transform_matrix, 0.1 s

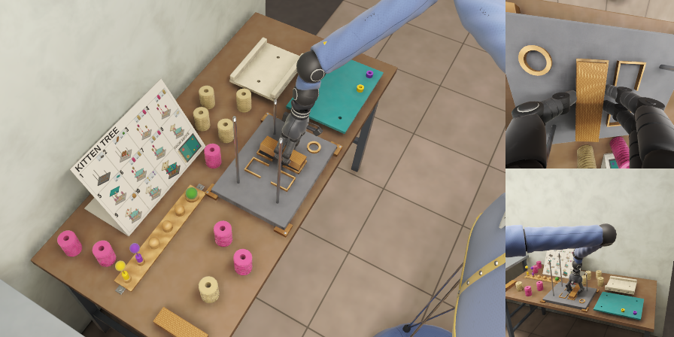R 711 -420 70, 10 16 -98, 16 97 17, 42, tips 0 -32 176, 15 32 178, -15 32 178. Base. Camera 425 588 1501, 22 -52 -83, -93 -37 -1
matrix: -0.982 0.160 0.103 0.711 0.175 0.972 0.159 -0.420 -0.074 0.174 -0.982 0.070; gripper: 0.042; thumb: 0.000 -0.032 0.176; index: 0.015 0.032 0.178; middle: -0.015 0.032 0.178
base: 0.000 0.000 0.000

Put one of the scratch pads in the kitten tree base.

matrix: -0.984 0.165 0.062 0.712 0.170 0.982 0.086 -0.417 -0.046 0.095 -0.994 0.067; gripper: 0.026; thumb: 0.000 -0.013 0.170; index: 0.015 0.016 0.174; middle: -0.015 0.016 0.174
base: 0.000 0.000 0.001
